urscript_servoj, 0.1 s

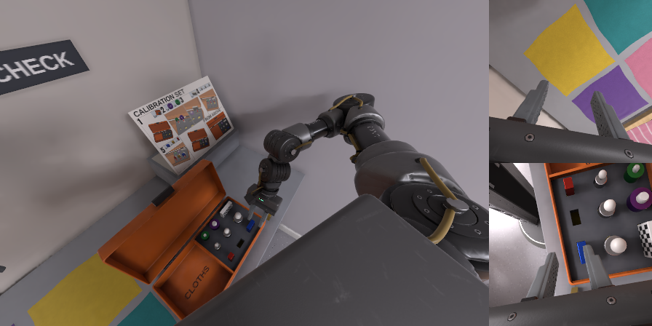R joints 80 50 -103 136 -59 -6 55, 306 -193 143, -18 38 -91, 90 44 1, 35. L joints 132 59 -123 130 -80 18 38, 394 386 321, 0 0 -100, -88 48 0, 58. Torso joints 865. Base. Head -30 48. Camera 118 -39 709, 58 -33 -74, -50 -87 0
servoj([1.3963, 0.8680, -1.7935, 2.3820, -1.0284, -0.1010, 0.9543]) # right
rq_move(174) # right
servoj([2.3048, 1.0262, -2.1524, 2.2766, -1.3883, 0.3151, 0.6710]) # left
rq_move(120) # left
set_torso([0.865])
set_base([0.000, 0.000, 0.0000])
set_head([-0.5223, 0.8368])

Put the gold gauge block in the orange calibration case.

servoj([1.4560, 0.9173, -1.8491, 2.3623, -1.0859, -0.1116, 0.9040]) # right
rq_move(169) # right
servoj([2.3061, 1.0259, -2.1521, 2.2759, -1.3892, 0.3167, 0.6704]) # left
set_base([0.000, 0.000, -0.0004])
